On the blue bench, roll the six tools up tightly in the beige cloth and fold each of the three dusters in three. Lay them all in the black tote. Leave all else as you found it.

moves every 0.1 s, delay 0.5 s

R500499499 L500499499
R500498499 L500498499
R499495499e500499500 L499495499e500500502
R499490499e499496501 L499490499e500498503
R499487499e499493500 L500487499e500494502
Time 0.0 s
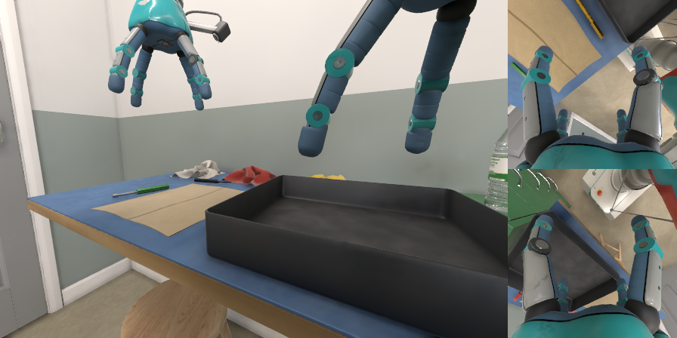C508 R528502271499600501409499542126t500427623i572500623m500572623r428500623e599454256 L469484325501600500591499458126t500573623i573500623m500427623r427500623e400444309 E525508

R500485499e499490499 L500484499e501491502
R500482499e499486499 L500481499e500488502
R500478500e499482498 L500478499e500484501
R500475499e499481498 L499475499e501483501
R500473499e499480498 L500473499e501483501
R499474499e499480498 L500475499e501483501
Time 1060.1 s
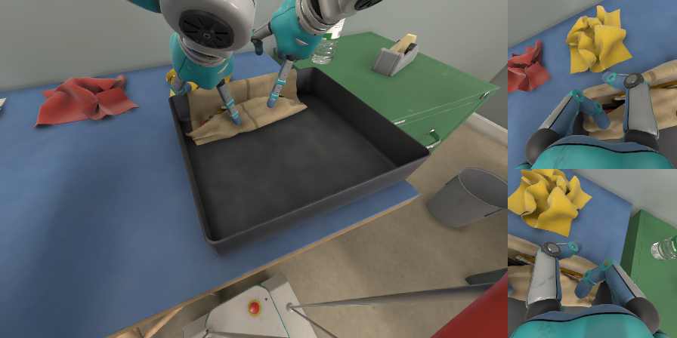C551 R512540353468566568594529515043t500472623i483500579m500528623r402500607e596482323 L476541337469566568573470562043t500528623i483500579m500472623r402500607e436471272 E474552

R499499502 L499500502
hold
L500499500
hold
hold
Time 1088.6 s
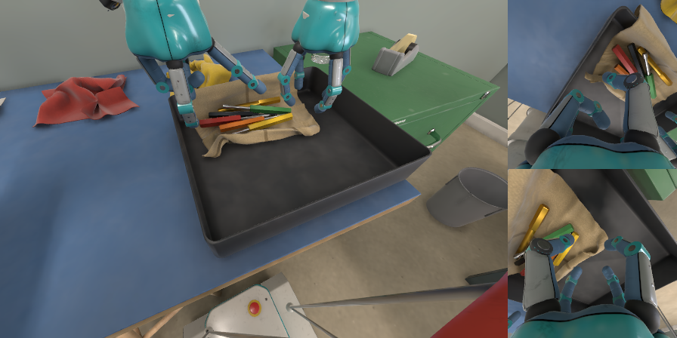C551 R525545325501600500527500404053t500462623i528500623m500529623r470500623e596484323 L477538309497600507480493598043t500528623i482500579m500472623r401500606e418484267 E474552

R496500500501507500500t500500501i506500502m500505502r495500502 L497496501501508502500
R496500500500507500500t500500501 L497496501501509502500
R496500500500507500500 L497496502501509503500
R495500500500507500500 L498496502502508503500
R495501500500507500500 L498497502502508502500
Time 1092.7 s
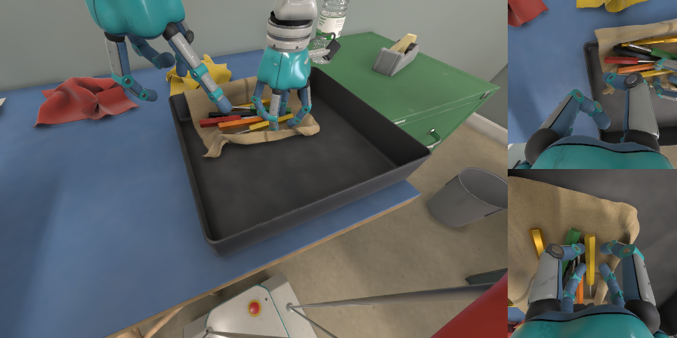C551 R514559328500600500466500406033t500477623i524500623m500523623r478500623e585496322 L470532315490597523553486583043t500528623i483500579m500472623r401500606e413475267 E474552

hold
hold
Ri499500500m500499500
Rt500504501i495500500m500495500r503500501
hold
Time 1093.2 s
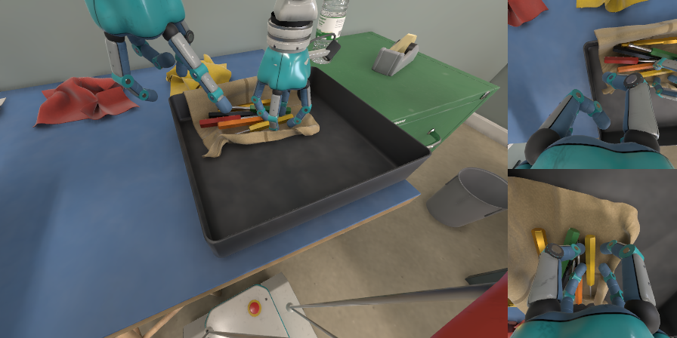C551 R514559328500600500466500406033t500477623i524500623m500523623r478500622e585496322 L470532315490597523553486583043t500528623i482500579m500472623r401500606e413475267 E474552

R500501499t500505500i494500500m500495500r504500501
Rt500506500i494500500m500495500r505500500
Rt500506500i494500500m500495500r505500500
Rt500506500i494500500m500495500r506500500
Rt500503499i495500498m500496498r504500498
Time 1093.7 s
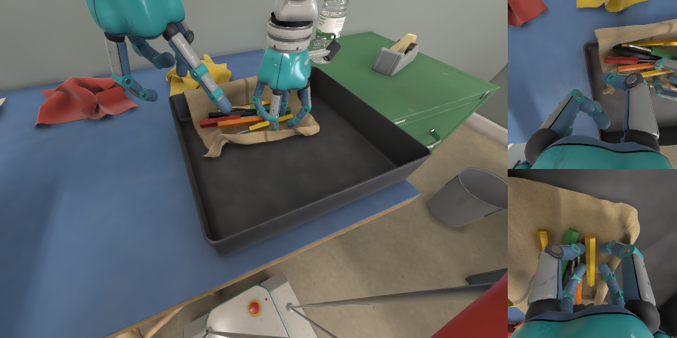C551 R514559328500600501466501406029t500478624i521500623m500520623r479500623e585496322 L470532315490597523553486583043t500528623i483500579m500472623r401500606e413475267 E474552

Rt500506496i490500494m500491495r509500495
hold
Ri492500496r508500496
Rm500494497
hold
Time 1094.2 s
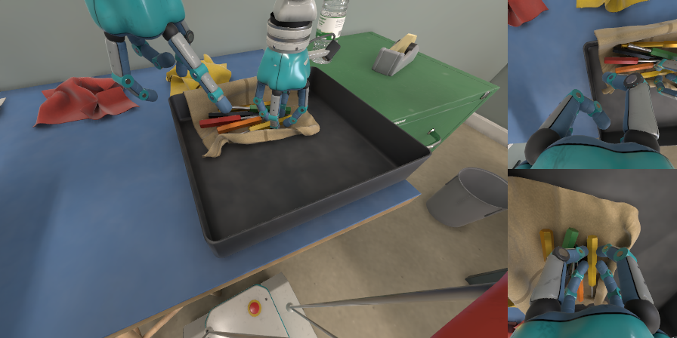C551 R514559328500600500466500406019t500483624i516500624m500516624r483500624e584496322 L470532315490597523553486583043t500528623i483500579m500472623r401500606e413475267 E474552

hold
R501498499
R501496499
R501492500
R501489500i492500497m500492497r508500497
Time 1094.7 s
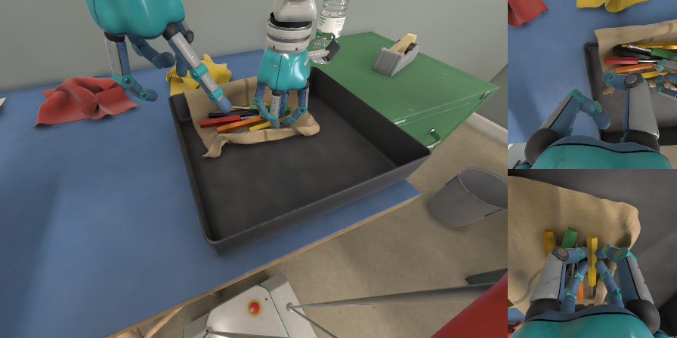C551 R514559328500600500466500406017t500484622i514500623m500515622r484500623e584496322 L470532315490597523553486583043t500528623i482500579m500472623r401500606e413475267 E474552

R500489499t500505498i491500496m500491496r509500496
R500490498t500506498i490500495m500490495r511500495
R501492499t500506497i489500494m500488494r512500494
R501494500t500507496i487500493m500487493r513500493
Rt500508496i486500492m500486492r514500492
